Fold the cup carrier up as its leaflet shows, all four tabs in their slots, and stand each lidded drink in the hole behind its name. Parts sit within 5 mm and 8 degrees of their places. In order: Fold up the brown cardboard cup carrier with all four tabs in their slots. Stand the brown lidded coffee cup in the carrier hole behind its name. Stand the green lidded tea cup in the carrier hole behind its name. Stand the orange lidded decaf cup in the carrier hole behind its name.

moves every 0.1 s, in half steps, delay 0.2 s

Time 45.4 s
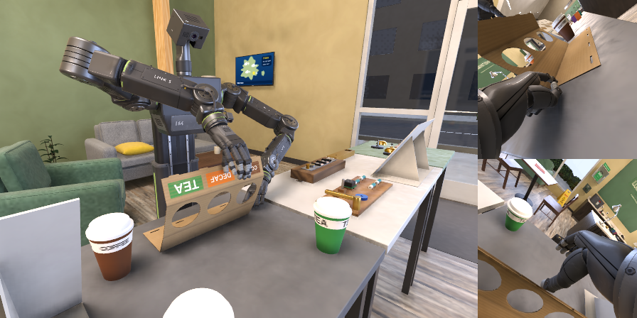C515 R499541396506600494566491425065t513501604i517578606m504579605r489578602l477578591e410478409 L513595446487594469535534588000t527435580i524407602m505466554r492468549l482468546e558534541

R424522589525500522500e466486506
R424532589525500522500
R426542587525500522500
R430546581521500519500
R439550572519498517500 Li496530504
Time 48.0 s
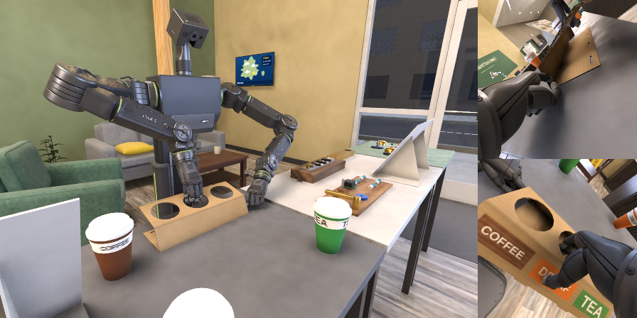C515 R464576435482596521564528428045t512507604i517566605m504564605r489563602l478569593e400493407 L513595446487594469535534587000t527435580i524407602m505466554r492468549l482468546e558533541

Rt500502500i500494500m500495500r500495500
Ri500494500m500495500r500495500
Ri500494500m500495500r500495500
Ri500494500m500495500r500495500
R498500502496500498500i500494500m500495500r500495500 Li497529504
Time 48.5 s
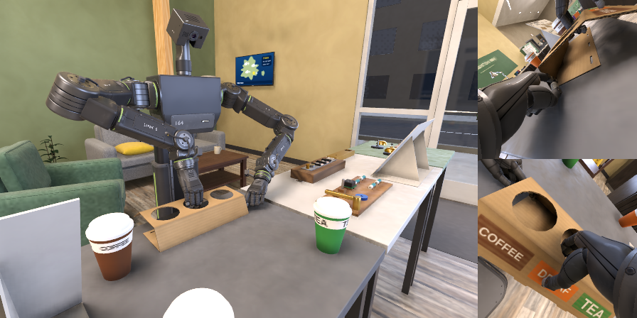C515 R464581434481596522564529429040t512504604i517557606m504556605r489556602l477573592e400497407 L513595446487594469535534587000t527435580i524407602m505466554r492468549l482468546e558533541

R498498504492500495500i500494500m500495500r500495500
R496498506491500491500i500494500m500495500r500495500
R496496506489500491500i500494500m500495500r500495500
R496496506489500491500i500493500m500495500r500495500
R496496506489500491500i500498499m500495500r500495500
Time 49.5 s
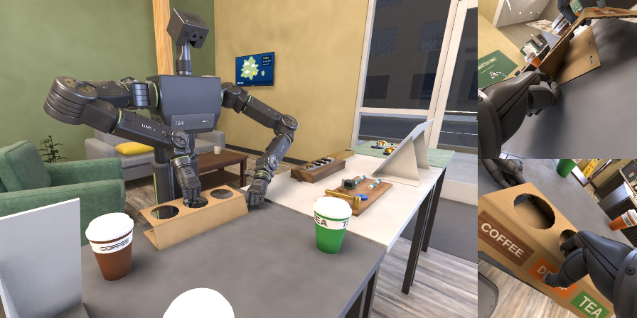C515 R463580436489599513565517426018t514513604i517544605m504542603r489541602l476574592e398500407 L513595446487594469535534587000t527435580i525408602m505466554r492468549l482468546e558533541

Rt500519493i498482492m501492499
Rt500521492i498481490m501491498
Rt499523490
Ri497483490
hold
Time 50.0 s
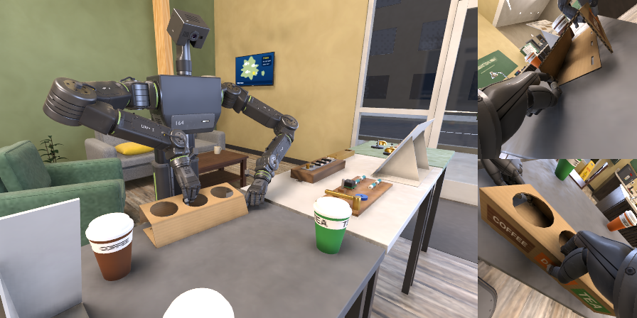C515 R464580436491599512566515426000t515526603i517536603m504535602r489538602l477574592e397501407 L513595446487594469535534587000t527435580i525408602m505466554r492468549l482468546e558534541

Li495528505
Ri497485491m500494496
hold
Rt498524489m501493495
hold
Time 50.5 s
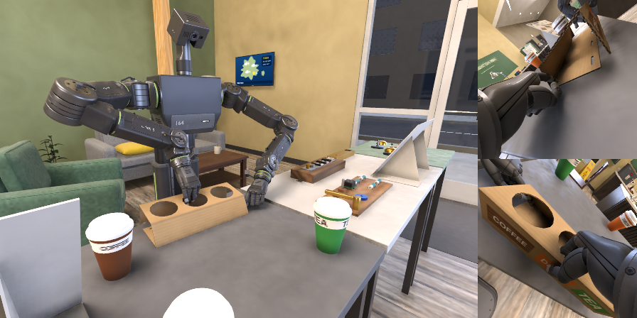C515 R464580436491599512566515426000t515525603i517535603m504534603r490538602l477574592e397501407 L513595446487594468535534587000t527435580i525407602m505466554r492468549l482468546e558534541

hold
R507500490498504500500t497524490i497486492m501492495 Li495529504
R515500481498508500500
R524500472498510500500
R528500470498512498500t497525489i498489493m501492494 Li496529504
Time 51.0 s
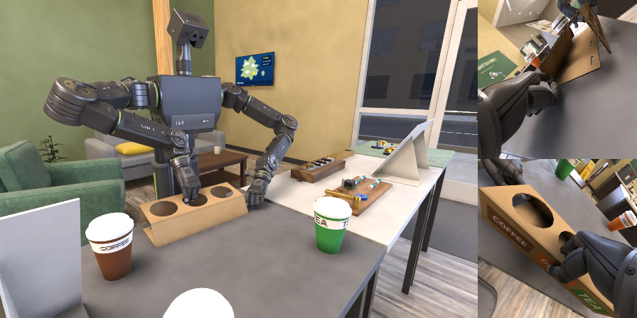C515 R464580436491599512565515426000t515525603i517535603m504534602r490538602l477574592e397501407 L513595446487594469535534587000t527435580i525407602m505466554r492468549l482468546e558533541

R524500478t496519493i499493496m501494495
Rt496516494i499495497
Rt497519493i499493497m501492495
Rt499522491i499491495m501491493 Li496528504
Rt500526489i498489494m501490493
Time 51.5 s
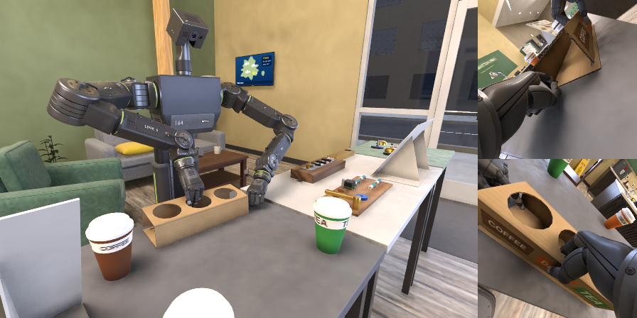C515 R468580431492599512561514422000t512525603i517535603m504535602r490538602l477574592e400501407 L513595446487594469535534587000t527435580i524408602m505466554r492468549l482468546e558533541

Rm501490492
R502500500498500500500t501529488i499491495m501489493
R502502500494500498500m502489492e508502501
R502504500488500493500e506508500 Li497527504
R500506502485500489500
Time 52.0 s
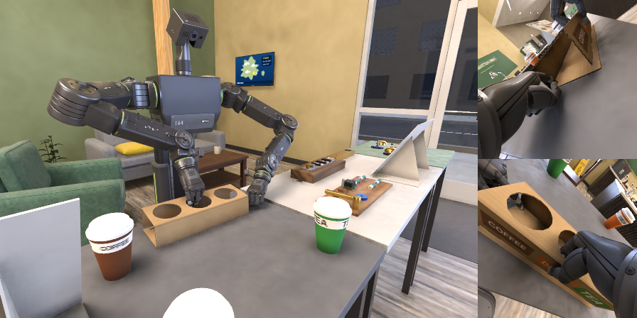C515 R468580431492599512560514422000t512525603i517534603m504534602r490538602l477574592e400501407 L513595446487594469535534587000t527435580i524408602m505466554r492468549l482468546e558533541

R500508502485500489500m502487490
R500508502489500491500t499522492i499494497m502489492
R502508500t499519493i500495498
R502506498496500498500i499496498
R504502496t499522492i498497498m502489491
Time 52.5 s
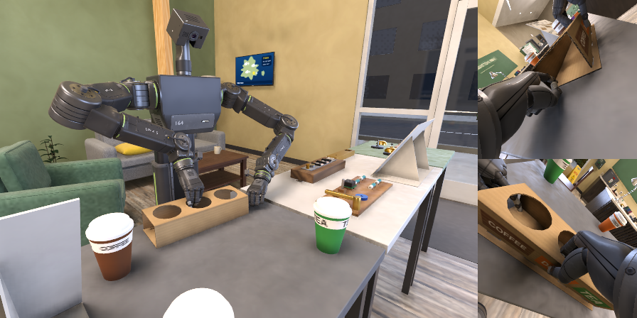C515 R468581431498600504561504421000t512525603i517535603m504534602r490538602l477574592e400503407 L513595446487594469535534587000t527435580i524408602m505466554r492468549l482468546e558533541

R506500496t500525490i498496498m502488491
R506502494t499521493m502490493
R504502496t499522492m502489492
R502504500t500525489i499495497m502488490
R500506502t501529487i499493496m502488490 Li496526504
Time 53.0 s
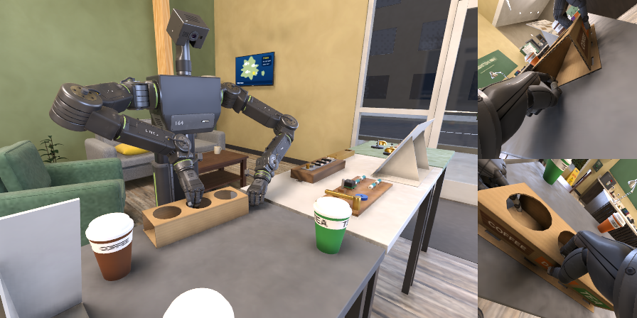C515 R469582430499600503561503421000t512524604i517535603m504534602r490538602l477574592e401504407 L513595446487594469535534587000t527435580i524408602m505466554r492468549l482468546e558533541

R500508504t501530486m502487489
Ri498495497
R500508502i499494497
hold
Li497526505
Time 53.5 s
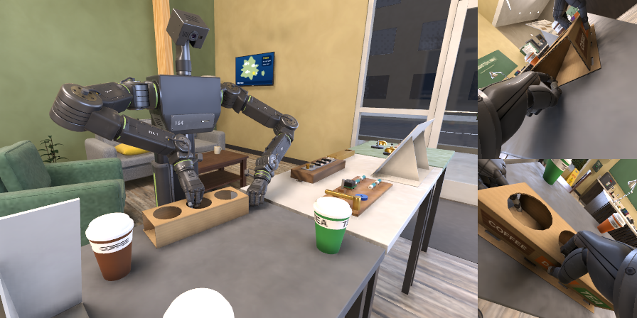C515 R469582430499600502561502421000t512525603i517535603m504535602r490538602l477574592e401504407 L513595446487594469535534587000t527435580i524408602m505466554r492468549l482468546e558533541

Rt502528487i499491495m502485488
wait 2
R502504500502500502500
R504500500506500504500
R504500502
R502500504 Li497527504
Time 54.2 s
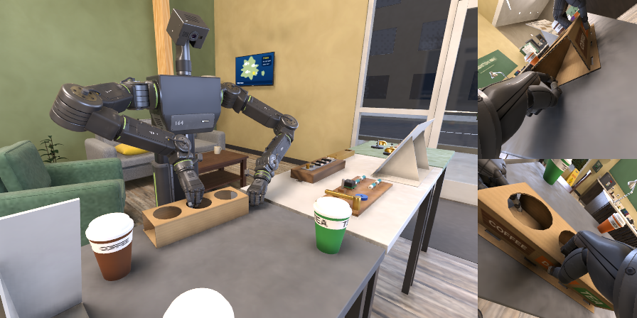C515 R469582430499600502561503421000t512525603i517535603m504534602r490538602l477574592e401504407 L513595446487594469535534587000t527435580i524407602m505466554r492468549l482468546e558533541

R500502506
Li497527504
R498502506 Li497527504
hold
R500504504
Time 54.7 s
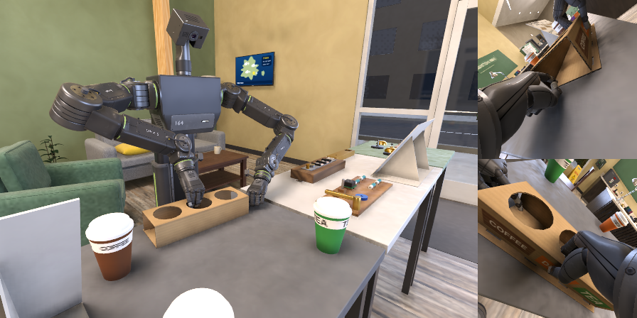C515 R468582431497600505561506421000t512525603i517535603m504535602r490538602l477574592e401504407 L513595446487594469535534587000t527435580i524408602m505466554r492468549l482468546e558533541

R502504502
R502506500e508496499
R502506500e508496499
R502506500e506502500
Re506502500
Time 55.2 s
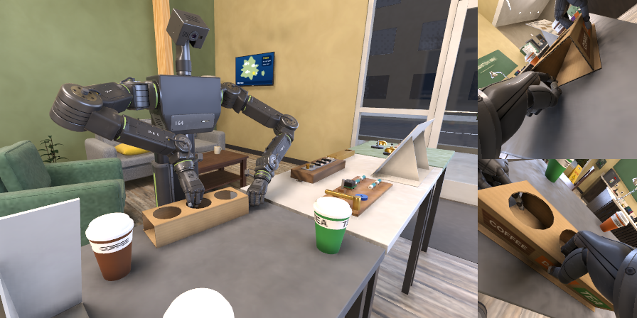C515 R468583431497600505561506421000t512525603i517535603m504535602r490538602l477574592e401504407 L513595446487594469535534587000t527435580i525408602m505466554r492468549l482468546e558533541

hold
hold
hold
R502502502t501522492i500494497m501489492 L504516504
R500500502t500508498i500498499m500496497 L504512504
Rt500499500i500501500m500501500
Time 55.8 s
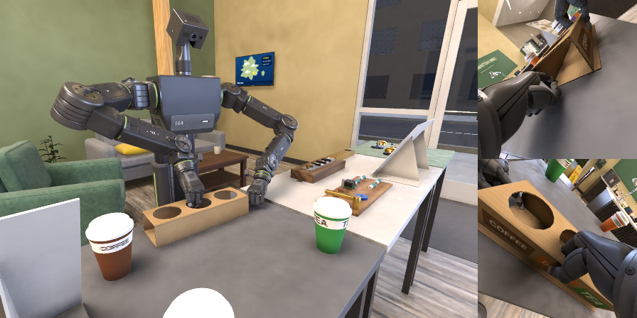C515 R468583431497600505561506421000t512525603i517535603m504534602r490538602l477574592e401503407 L513595446487594469535534587000t527435580i524408602m505466554r492468549l482468546e558533541

Rt500499500i501501500r500502500l500501500 Li496526505
R502500502t500499500i500502500m500502500r500503500l500502499
R502498502t500498500i500503500m500502500r500504500l500503499
R502482500504500502500t500495500i500509501m499508501r500505500l500503499
R504466496510500507500t500497500i500510501m499510501r500505500 L502514504i496525504
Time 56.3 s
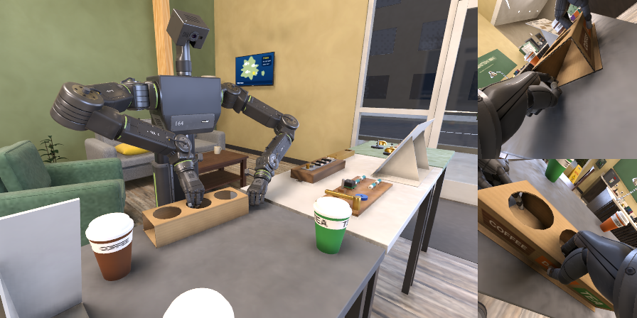C515 R468583431497600505561506421001t512523603i517537603m504536602r490539602l477575592e401503407 L513594446487595470535533588000t527435580i525409603m505466554r492468549l482468546e559533541

R504450494513500509500t501494501i501515502m500514502r499515500l500506497 L502506504i496524504
R507442492515500511500t501498501m500512502r499511500l501504499 L502498504
R507438492515500511500t501493501i501513502m500514502r499513501l500507497 L504490506
R506442494513500511500t500491500i500513501m500514501r500510500l499512493 L507484509i496523503
R504458498509500509500t500493500i500510500r500508500l500508496 L521482519i497517502
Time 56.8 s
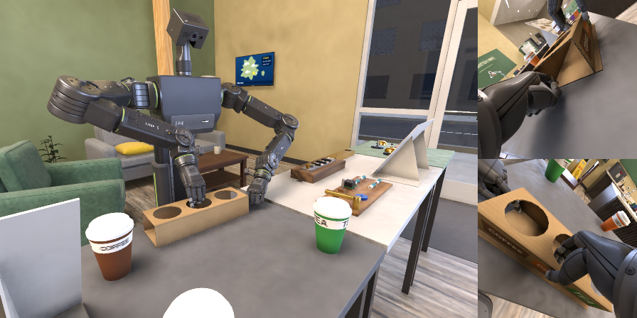C515 R469577431493599510561512421022t512517604i517552605m504551604r489552602l477580590e400498407 L513594446488595470535532588000t527435580i524412604m505466554r492468549l482468546e559532541

R502476500t500498500l500503498 L534476530i498512501
R500490502t500502500r501505500l500499501 L540452535i499506499
Rt500504500 L536424531t500499499i501497499
Rl501497502 L527406522i503484498
Rl501497502 L517408515i503481497
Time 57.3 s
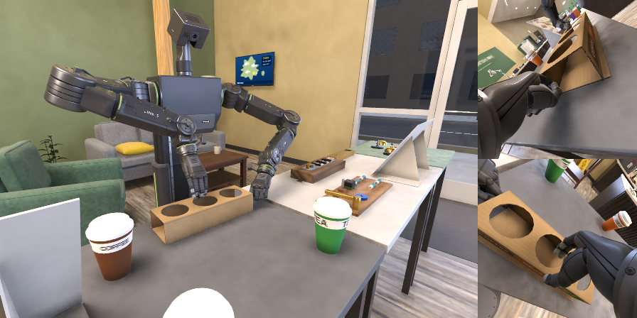C515 R470569430488598517560521423042t513510604i517565605m504565605r489563602l476588586e399492407 L518589450489595472535530589000t527436580i520429606m505466554r492468549l482468546e562527544

Rl501496502 L509432511i502485497
Rl500497502 Li501492497
Rl500497502
Rl500496502 L498496502
Rl500496502
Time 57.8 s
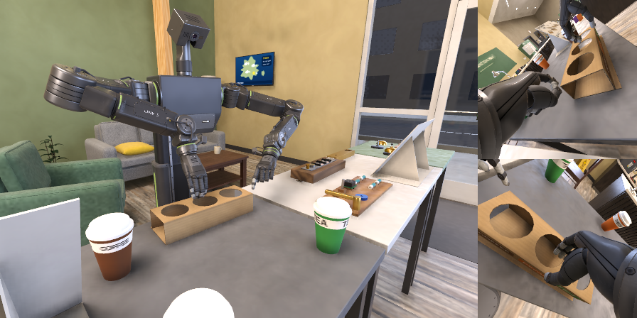C515 R469569430488598517560521423039t513513604i517565605m504565605r490566602l477583588e399492407 L521574453489596473535529589000t527434579i524409603m505466554r492468549l482468546e565515549

Rl500496502
Rl500496501
Rl500496501
hold
R496500502l500497500
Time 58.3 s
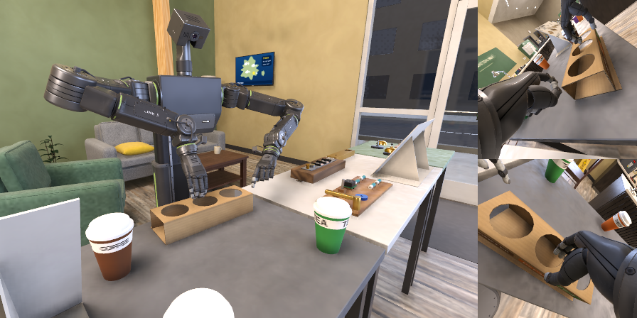C515 R469569430488598517560521423039t513513604i517565605m504565605r490566602l477576591e399492407 L521574453489596473535529589000t527434579i524408602m505466554r492468549l482468546e565515549

hold
Rl500497500
Rl500495500
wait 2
R484492475496500496500t500494500i500506500m500506500r500506500l500505500e470488504
R466482448490500493500t500497500i500503500m500503500r500503500l500503500
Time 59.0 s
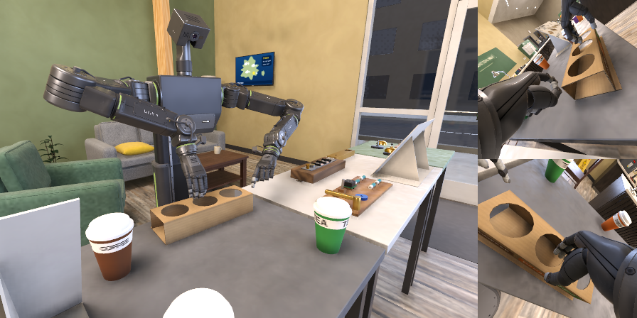C515 R469569430488598517560521423039t513514604i517565605m504565605r490566602l477568591e399492407 L521574453489596473535529589000t527434579i524408602m505466554r492468549l482468546e565515549

R447472418485502489500t500492500i500508500m500508500r500507500l500507500
R435468399483502487500t500498500i500502500m500502500r500501500l500501500
R427464389481502487500t500493500i500507500m500507500r500506500l500505499e363514545
R426462383479502487500t500498500i500502500m500502500r500502500l500501500
R424462383479502487500t500493500i500507500m500507500r500507500l500506498
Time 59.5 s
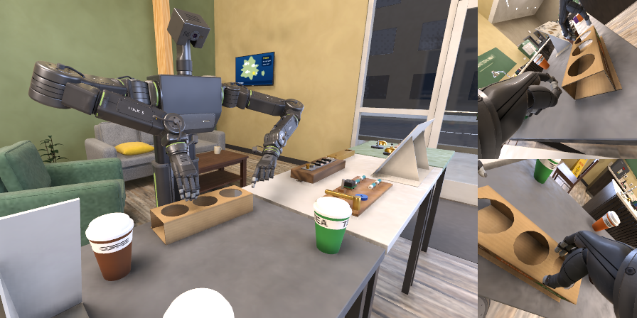C515 R463566419493599511560513421052t512507604i518572605m504572605r490572602l476574592e386491409 L521574453489596473535529589000t527434579i524408602m505466554r492468549l482468546e565515549

R424462381477502484500t500498500i500502500m500502500r500502500l501502500
R424464383479502485500t500493500i500507500m500507500r500507500l500505498
R424466381477502484500t500497500i500502500m500502500r500503500l500503499
R424470381477504484500t500492500i500507500m500507500r500508500l500506497
R424476381477504484500t500490498i500510498m500511499r500511499l500508496
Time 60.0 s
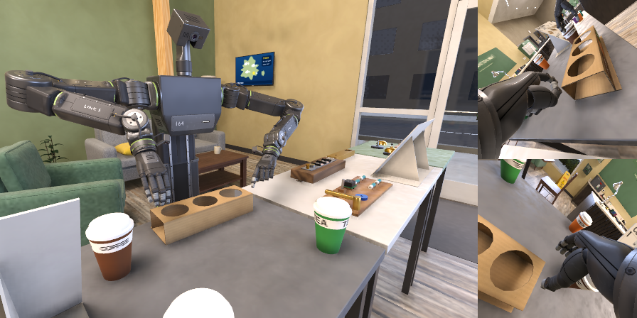C515 R450559396503600498560496420064t512501605i518578605m503578605r490578603l477579590e361495420 L521574453489596473535529589000t527434579i524408602m505466554r492468549l482468546e565515549

R431484391481504487500t500485495i500515495m500516496r500515496l500510494
R440492408483502489500t500484492i500515492m500516493r500515493l500513491
R460496439t500483490i500517489m500517489r500517489l499513489
R476498468t500485489i500515489m500515489r500512492l498514487
R491498489r500508494
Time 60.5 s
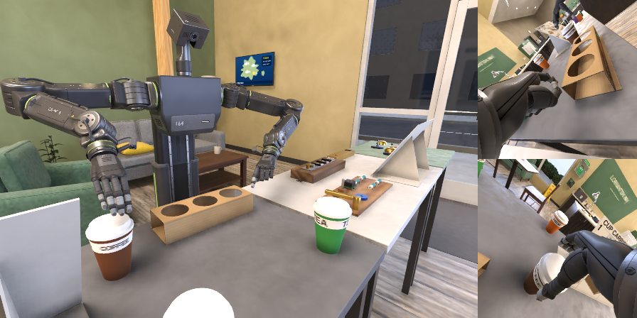C515 R436555372513598485557480421081t512484601i518595601m503595602r490595599l477590584e351498429 L521574453489596473535529589000t527434579i524408602m505466554r492468549l482468546e565515549

Ri500505496m500505496r500506495
Rt500498498
Rl499503496
hold
hold
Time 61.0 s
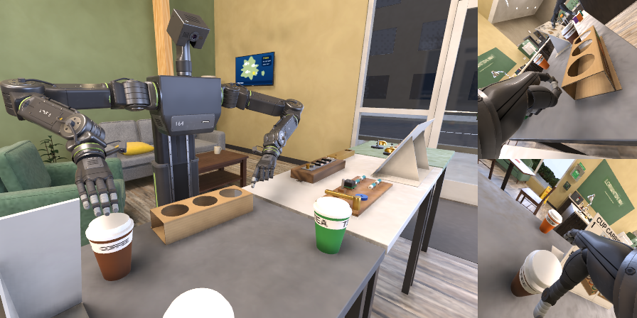C515 R434554368514597482557477421081t512469590i518610590m503610591r490610588l475602573e350498430 L521574453489596473535529589000t527434579i524408602m505466554r492468549l482468546e565515549

R502498504
R502496504
Rl499502497
hold
hold
R500516504498500500500
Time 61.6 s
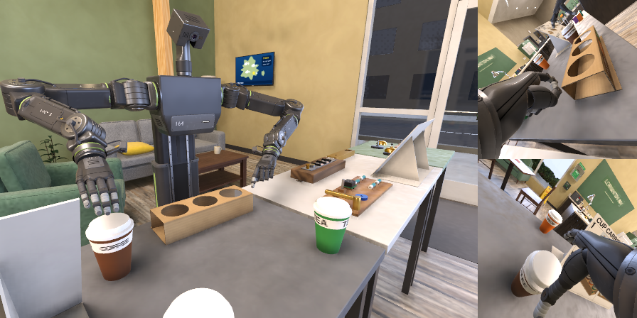C515 R434554368514597482557477421081t512469589i518610590m503611591r490611588l475603572e350498430 L521574453489596473535529589000t527434579i524408602m505466554r492468549l482468546e565515549

R498536504t500502502i500497502m500497502r500497502l501500500
R498552504t500504503m500499501l501500500
R500558502t500502502i500498502m500498502r500498502l501497503
R502556500t500504503i500496504m500496504r500496504
R502550498
R502534500t500503502i500497502m500496503
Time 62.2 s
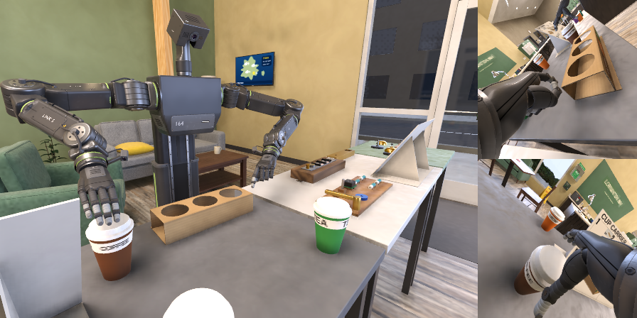C515 R434561368514597481557476421081t512471592i518607592m503609592r490609589l475602574e351499429 L521574453489596473535529589000t527434579i524408602m505466554r492468549l482468546e565515549

Rt500506503i500495502r500498501
R500506502t500499499i500499500
Rt501500500i500499501
Rt500506503i500496502m500497501
Rt500499500i500500501m500498502r500498502l500498502
